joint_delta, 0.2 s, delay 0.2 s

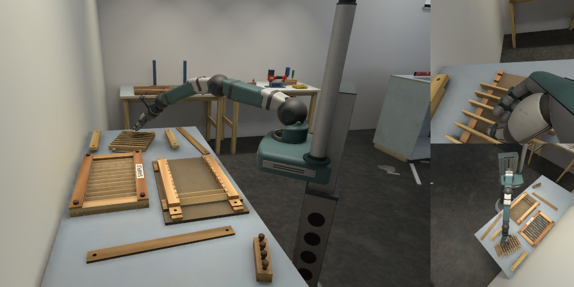R joints 10 74 43 20 75, 889 -107 89, 52 50 -69, 42 -86 -30, 14, tips 15 32 125, 21 61 125, 4 61 126. Torso joints 681. Base. Camera -54 1128 617, 33 -87 -37, -93 -37 5

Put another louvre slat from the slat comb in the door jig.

R499493512494501501t500500499i500500500m501500500 B552497438
